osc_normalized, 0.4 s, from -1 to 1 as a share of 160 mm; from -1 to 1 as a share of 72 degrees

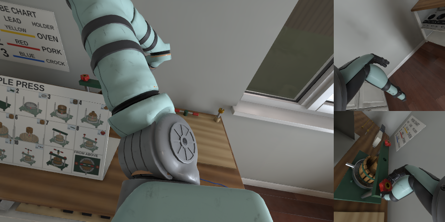R 227 -656 1006, 1 0 -100, 90 -44 1, 28, tips 12 19 104, 18 60 105, 4 59 105. L 395 396 1072, 0 0 -100, -100 0 0, 81, tips 13 10 103, 18 -89 104, 3 -89 105. Base. Head -85 38. Camera 86 -86 1344, -3 -79 -62, -98 -9 17

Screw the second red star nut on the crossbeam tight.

[0.002, 0.004, 0.000, 0.003, 0.002, -0.632, 0.67, 0.000, 0.000, 0.000, 0.000, 0.000, 0.000, 0.000, 0.000, 0.000, 0.001, 0.002, -0.001, 0.000, 0.000, 0.000, -1.00, 0.000, 0.000, 0.000, 0.000, 0.000, 0.000, 0.000, 0.000, 0.000, 0.000, 0.000, 0.000, 0.000, 0.000]
